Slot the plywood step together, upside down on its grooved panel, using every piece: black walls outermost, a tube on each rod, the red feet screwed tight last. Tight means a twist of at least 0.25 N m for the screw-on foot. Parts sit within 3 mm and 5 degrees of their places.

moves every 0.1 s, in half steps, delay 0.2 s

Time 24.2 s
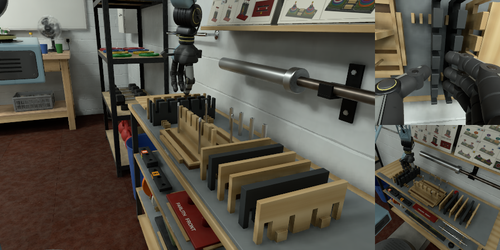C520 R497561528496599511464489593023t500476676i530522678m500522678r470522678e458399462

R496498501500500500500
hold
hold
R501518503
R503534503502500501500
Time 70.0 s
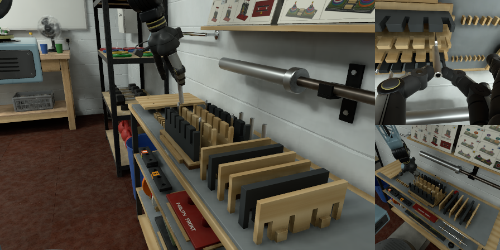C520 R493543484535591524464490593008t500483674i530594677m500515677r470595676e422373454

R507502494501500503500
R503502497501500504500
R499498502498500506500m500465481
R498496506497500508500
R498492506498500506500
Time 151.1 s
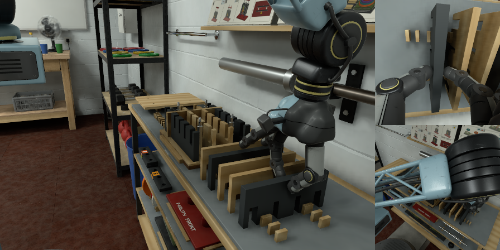C520 R551574373495599513464486592017t500479676i530624657m500520678r470622660e464428339

Rt500515493i500494505m500476489r500499500
Rt500525487i500493506m500462479r500496504
R497492501t500528485i500492506m500458475r500493506
R497474501t500528486i500492506r500493505
R497452501i500492506r500493505
R497424501i500492505r500493505e495498496
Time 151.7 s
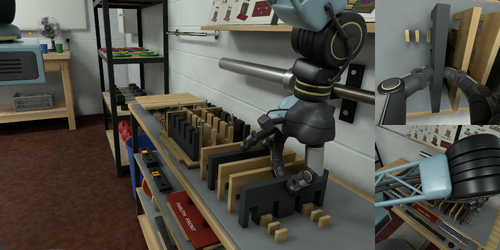C520 R551574373495599513464486592011t500483675i530618662m500517677r470617664e464428339

R497402501i500492505r500493505e489488496
R498386499500502500500i500492505e484480498
R496382505i500492505r500498501e486478503
R489390524i500492505r500501499e490478511
R479406546500500500500i500492504e496478518
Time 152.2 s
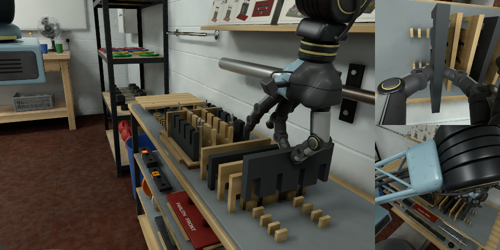C520 R551555373496599513464486592011t500483675i530606670m500517677r470607671e457417341

R468442576e510486525
R460472598e523494532
R456494609500500500500i500498501e530500534
R456496609498500499500e532502535
R454496609
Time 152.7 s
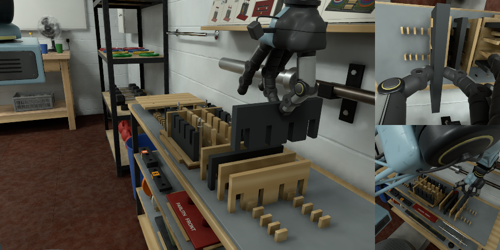C520 R545537387496599513464487593011t500483675i530596676m500517677r470603673e451403348

R454494609
R453494611
R453494611
R454496609
R454496609500500500500e537512539
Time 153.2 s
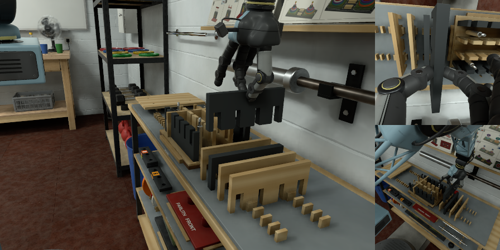C520 R535537415496599511465488593011t500483675i530595676m500517677r470603673e453396362

R454496609e538514542
R453496611e537512543
R453494611e538512548
R453496611498498499500e538514548
R454496609e537518550
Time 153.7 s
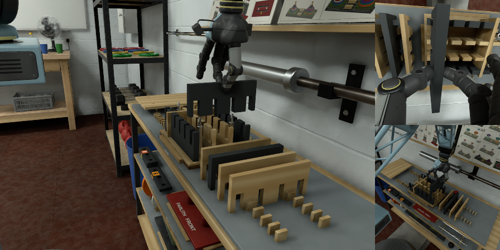C520 R524537442496599511465488593011t500483675i530595676m500517677r470603673e456391378

R454496609e535518549
R454494609e535518551
R453496611501500498500e534520553
R453496611
R455498607
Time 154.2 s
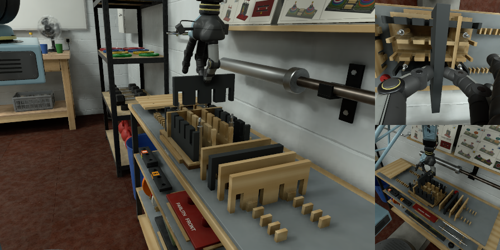C520 R513537470496599510464490593011t500483675i530595676m500517677r470603673e460389396

R461508588500500500500
R472522566
R484536537
R493540512
R496528501
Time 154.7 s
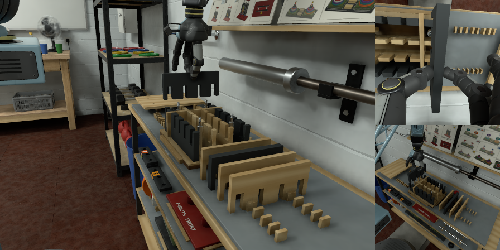C520 R503539494497600509464490593011t500483675i530595676m500517677r470603673e463390413

hold
hold
hold
hold
hold
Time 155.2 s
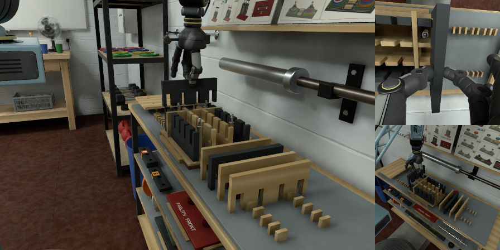C520 R502545496497599510464490593011t500483675i530595676m500517677r470603673e466393416

hold
R496498501
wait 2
R497498501
hold
R497500501502500501500
R500502500504500501500
R501506498506500502500
R500512500
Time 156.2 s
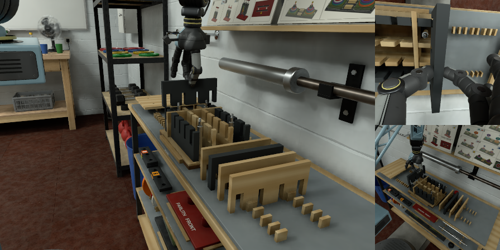C520 R502545495496599510464489593011t500483675i530595676m500517677r470603673e466393416

R497524501504502501500
R496536501
R496544501500500500500
R496544501e546550491
R497542503500500500500e545550489
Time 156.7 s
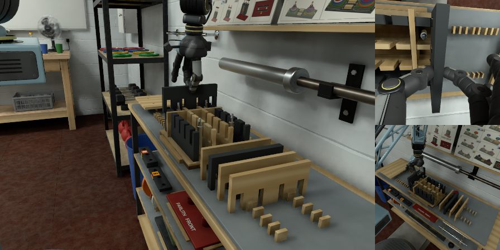C520 R503552495495599514465486592011t500483675i530595676m500517677r470603673e470397415

R497538501
R498540499502500501500
R497544501504500501500
R496544499506500502500
R496536499504500499500
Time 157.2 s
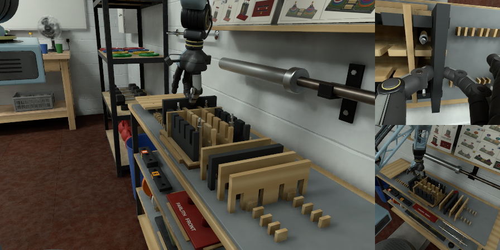C520 R503563495494599514465485592011t500483675i530595676m500517677r470603673e476403418

R496522501
R497510501
hold
hold
Rt500514494m500477490r500503499
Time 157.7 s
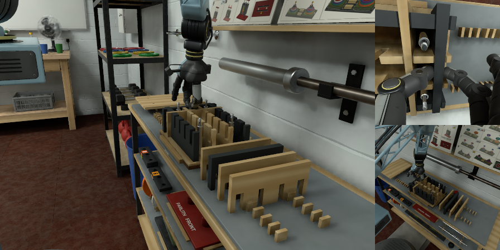C520 R503570495494598517465482592011t500483675i530595676m500518677r470603673e480408419

Rt500499500m500499500r500501500
Rm500500501
Rt500499500m500499500
Rt500499500m500499499
Rt500497500i500502499m500500499r500502499
Rt500494500i500504498m500502499r500503498
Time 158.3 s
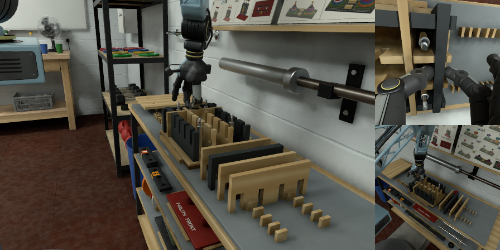C520 R503570495494598516465482592015t500483675i530595676m500520678r470603674e480408419

Rt500493500m500502499r500503498
R497500501t500492501
Rt500492501m500501500
Rt500492502m500499501
Rm500499500
